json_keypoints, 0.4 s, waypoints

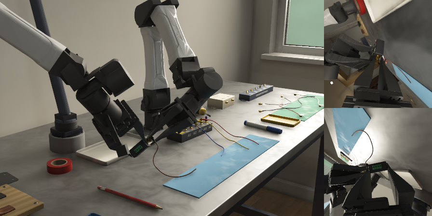R 276 14 70, -5 68 -73, -43 -68 -60, 44. L 260 82 69, 6 -92 -40, 54 36 -76, 14. Camera 920 -606 417, -65 71 -27, 74 67 0
{"right": {"points": [281.8, -67.7, 158.1, 289.7, 35.5, 89.4, 261.7, -8.0, 51.0]}, "left": {"points": [253.1, 191.8, 116.9, 269.6, 88.1, 56.2, 251.1, 75.6, 82.2]}}

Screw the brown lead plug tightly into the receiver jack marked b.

{"right": {"points": [281.8, -67.7, 158.1, 287.5, 32.1, 86.4, 263.9, -4.6, 53.9]}, "left": {"points": [237.5, 157.9, 160.1, 253.3, 95.0, 57.7, 259.4, 69.7, 80.0]}}
